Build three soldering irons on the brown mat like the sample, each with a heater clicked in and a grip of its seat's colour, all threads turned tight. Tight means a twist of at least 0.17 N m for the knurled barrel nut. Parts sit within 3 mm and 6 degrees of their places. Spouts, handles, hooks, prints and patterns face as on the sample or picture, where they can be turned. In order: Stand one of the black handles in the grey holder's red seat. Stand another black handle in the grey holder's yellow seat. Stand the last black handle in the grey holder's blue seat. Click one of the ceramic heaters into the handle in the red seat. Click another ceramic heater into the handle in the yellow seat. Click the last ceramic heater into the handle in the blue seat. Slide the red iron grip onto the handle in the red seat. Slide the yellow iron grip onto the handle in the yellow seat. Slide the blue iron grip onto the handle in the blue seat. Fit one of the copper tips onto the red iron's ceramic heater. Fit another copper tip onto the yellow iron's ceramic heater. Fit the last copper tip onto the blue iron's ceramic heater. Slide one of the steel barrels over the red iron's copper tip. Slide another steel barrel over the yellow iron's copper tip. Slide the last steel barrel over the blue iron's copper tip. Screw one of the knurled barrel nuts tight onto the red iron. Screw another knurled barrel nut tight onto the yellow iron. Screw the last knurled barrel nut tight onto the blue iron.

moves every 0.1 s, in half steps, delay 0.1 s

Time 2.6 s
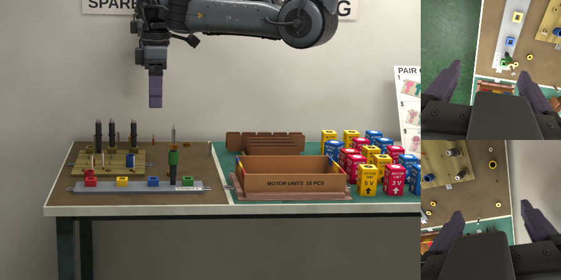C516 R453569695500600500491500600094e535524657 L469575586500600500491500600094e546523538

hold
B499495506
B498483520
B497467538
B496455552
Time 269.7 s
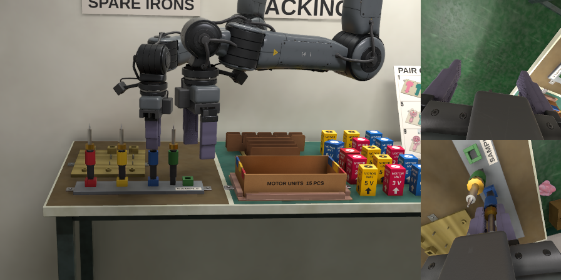C516 R467607603500600499479499402020e526541667 L495586527500600500468500595094e577541564

R500500500502604500500
R500500500500602500500
R500500500500602500500
R500500500500604500500
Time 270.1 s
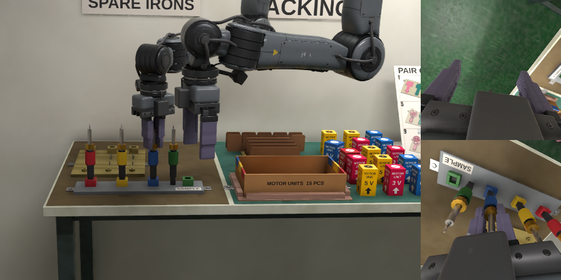C516 R467607603500600500415500447020e529541668 L495586527500600500468500595094e577541564

R500500500500604500500
R500500500500602500500
R500500500500602500500
R500500500500604500500
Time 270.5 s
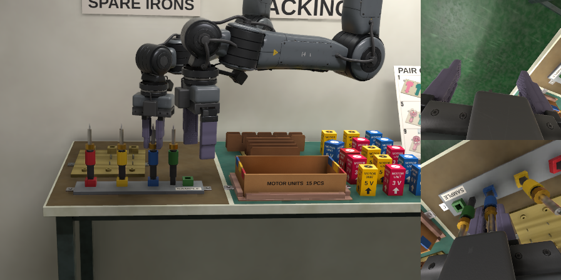C516 R467607603499600500401499513020e530541667 L495586527500600500468500595094e577541564

R500500500500604500500
R500500500500604500500e497498476
R500500500500602500500
R502500500500602500500
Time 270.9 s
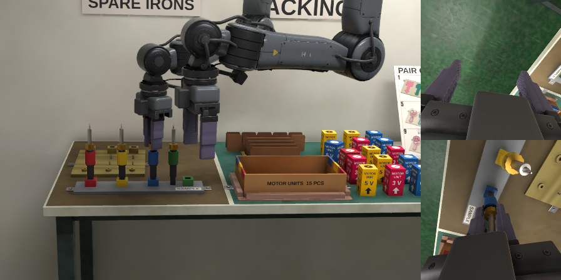C516 R467607603499600500448500586020e530541664 L495586527500600500468500595094e577541564

R500500500500602498500
R500500500500604498500
R500500498500604500500
R500500498500602500500
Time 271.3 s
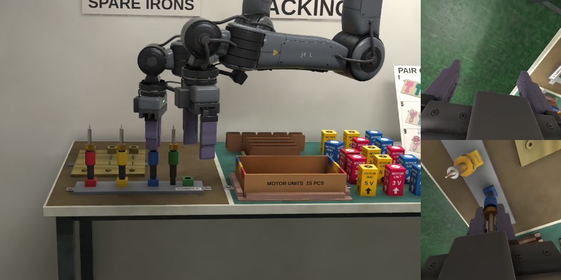C516 R467607603500600500525500597020e530540658 L495586527500600500468500595094e577541564

R500500500500602500500e501494476
R500500500500604500500e503500494
R500500500500604500500e504502501
R500500500500602500500e502502502
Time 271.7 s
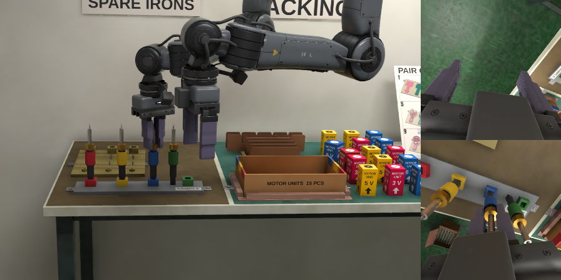C516 R467607603500600501581499559020e529539652 L495586527500600500468500595094e577542564

R500500500500604500500e502502502
R500500500500604500500e504500499
R500500500500604500500e504500497
R500500500500604500500e502500498
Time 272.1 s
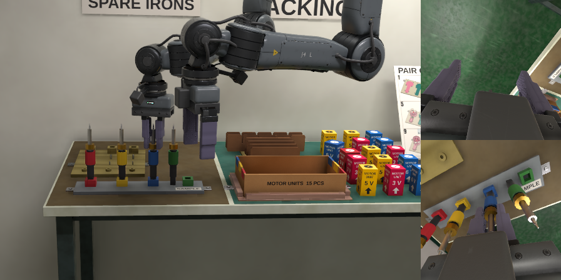C516 R467607603501600500599499484020e530539653 L496586527500600500468500595094e577542564

R500500500500602502500e502502502
R500500500500590502500e502500502
R500500500500574500500e500500500
R500500500500544500500
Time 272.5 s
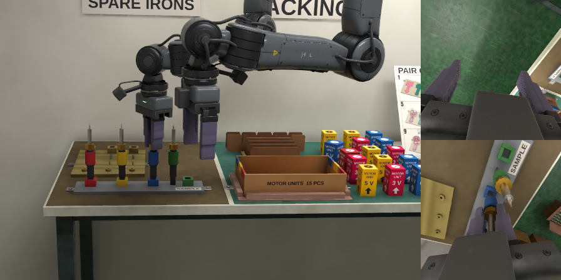C516 R467607603500600500553500415020e530539652 L496586527500600500468500595094e577542564

hold
hold
hold
R498500500500500500512
hold
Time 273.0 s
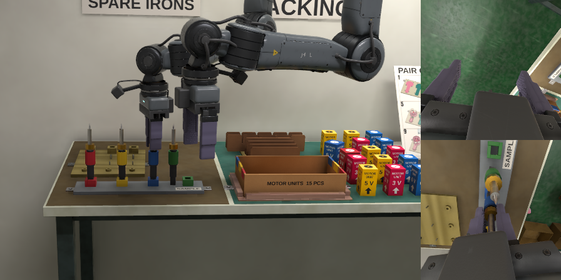C516 R467607603500600500536500407020e530539652 L495586527500600500468500595094e577542564

R500500500
hold
hold
hold
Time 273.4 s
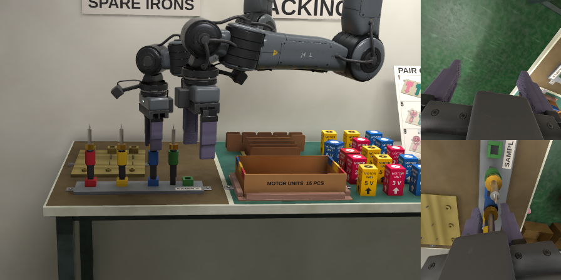C516 R467607603500600500536500407032e530539652 L495586527500600500468500595094e577542564

R500500500500484500500
R500500500500454500500
R500500500500426500500
R500500500500406500500
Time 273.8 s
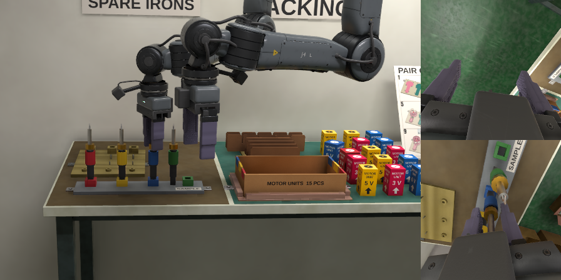C516 R467607603500600500551500414032e530539654 L495586527500600500468500595094e577542564

R500500500500398500500
R500500500500396500500
R500500500500396500500
R500500500500396498500
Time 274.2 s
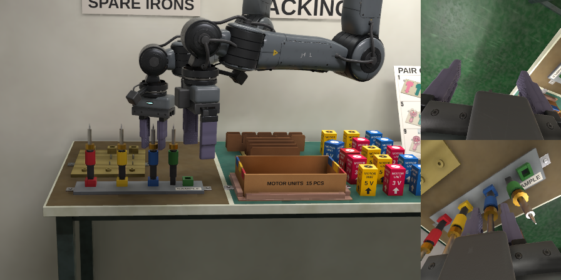C516 R467608603500600501598500481032e530541661 L495586527500600500468500595094e577542564

R500500500500396498500
R500500500498396500500
R500500500498396500500
R500500500500396500500
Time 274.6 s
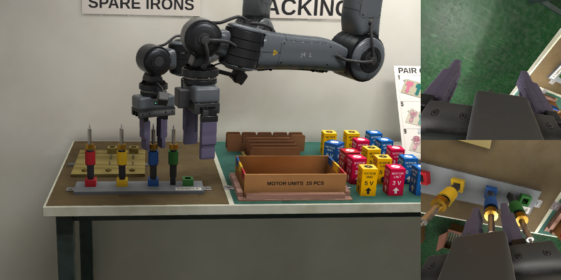C516 R467608603500600500582500558032e530541665 L495586527500600500468500595094e577542564

R498498500500394500500
R500500500500394498500
R500500500500396498500
R500500500500396500500
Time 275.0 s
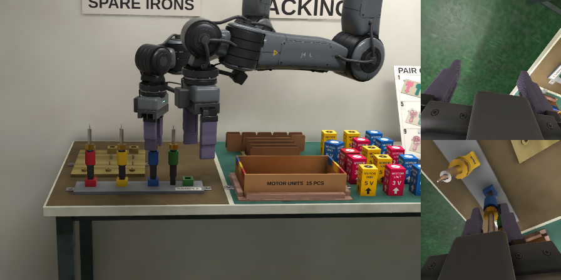C516 R467608603500600501514499599032e530542667 L495586527500600500468500595094e577542564

R498500500500396500500
R500500500500396500500e484498500
R500500498500396500500
R500500500500396498500
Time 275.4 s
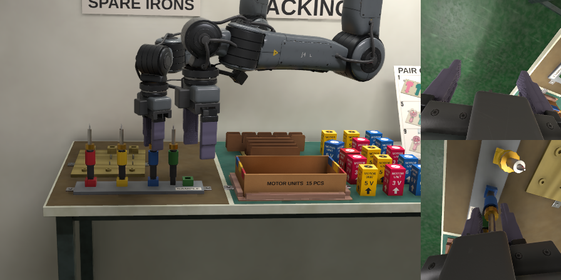C516 R467607603499600501439499579032e527541668 L496586527500600500468500595094e577542564

R500500500500396498500
R500500500500396500500
R500500500500396500500
R500500500500396498500e461492495
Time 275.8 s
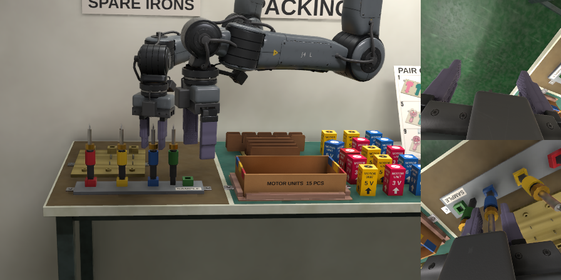C516 R467608603499600500401499511032e523541668 L495586527500600500468500595094e577542564

R500500500500396498500
R500500500500396500500
R502500500500396500500e462490503
R500500500500396500500e484496498
